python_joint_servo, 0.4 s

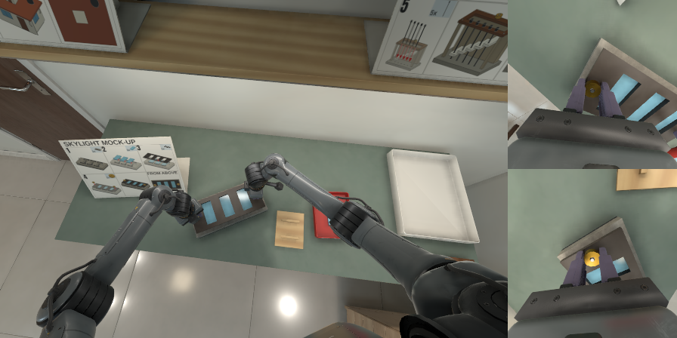R joints 25 10 -34 59 -57 -64 13, 467 -127 77, 0 0 -100, -94 34 0, 27. L joints 42 20 -71 59 -62 -36 -47, 462 142 77, 0 0 -100, 34 -94 0, 28. Torso joints 666. Base. Camera 215 -21 975, 37 -14 -92, -36 -93 0
right.servo_j([0.441, 0.180, -0.594, 1.025, -1.001, -1.114, 0.223])
right.gripper.move(0.027)
left.servo_j([0.739, 0.341, -1.245, 1.037, -1.090, -0.629, -0.825])
left.gripper.move(0.028)
torso.move(0.666)
base.move(0.000, 0.000, 0.000)

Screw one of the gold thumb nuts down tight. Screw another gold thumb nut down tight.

right.servo_j([0.415, 0.163, -0.544, 1.036, -0.966, -1.154, 0.326])
right.gripper.move(0.018)
left.servo_j([0.739, 0.341, -1.245, 1.036, -1.089, -0.628, -0.827])
left.gripper.move(0.018)
